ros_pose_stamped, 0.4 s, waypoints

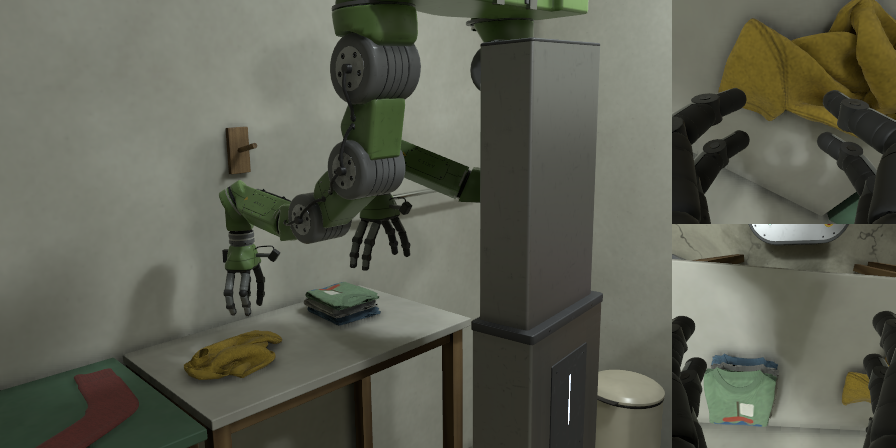R 310 -70 217, 0 0 -100, 0 100 0, 126, tips 18 -74 147, 18 74 147, -18 74 147, -18 -74 147. L 553 143 109, 0 0 -100, -50 87 0, 56, tips 19 36 147, 18 -36 147, -18 -36 146, -18 36 147. Base. Camera -606 999 579, 69 -70 -20, -72 -70 -4
right_pose: {position: {x: 0.3104, y: -0.0700, z: 0.2174}, orientation: {x: 0.000, y: -1.000, z: 0.000, w: 0.001}}
right_gripper: {position: 0.1261}
right_thumb: {thumb_x: 0.0184, thumb_y: -0.0738, thumb_z: 0.1467}
right_index: {index_x: 0.0184, index_y: 0.0736, index_z: 0.1467}
right_middle: {middle_x: -0.0184, middle_y: 0.0736, middle_z: 0.1467}
right_ring: {ring_x: -0.0184, ring_y: -0.0736, ring_z: 0.1467}
left_pose: {position: {x: 0.5533, y: 0.1433, z: 0.1089}, orientation: {x: 0.259, y: -0.966, z: -0.002, w: 0.002}}
left_gripper: {position: 0.0559}
left_thumb: {thumb_x: 0.0186, thumb_y: 0.0360, thumb_z: 0.1468}
left_index: {index_x: 0.0184, index_y: -0.0358, index_z: 0.1466}
left_middle: {middle_x: -0.0184, middle_y: -0.0360, middle_z: 0.1465}
left_ring: {ring_x: -0.0184, ring_y: 0.0361, ring_z: 0.1469}
base: {forward: 0.0000, left: 0.0000, turn_left: 0.000}

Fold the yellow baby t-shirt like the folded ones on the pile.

right_pose: {position: {x: 0.3105, y: -0.0700, z: 0.2174}, orientation: {x: 0.000, y: -1.000, z: 0.000, w: 0.000}}
left_pose: {position: {x: 0.5674, y: 0.1012, z: 0.0964}, orientation: {x: 0.028, y: -1.000, z: 0.002, w: 0.000}}
left_gripper: {position: 0.0565}
left_thumb: {thumb_x: 0.0186, thumb_y: 0.0365, thumb_z: 0.1470}
left_index: {index_x: 0.0184, index_y: -0.0355, index_z: 0.1465}
left_middle: {middle_x: -0.0184, middle_y: -0.0356, middle_z: 0.1464}
left_ring: {ring_x: -0.0184, ring_y: 0.0366, ring_z: 0.1469}
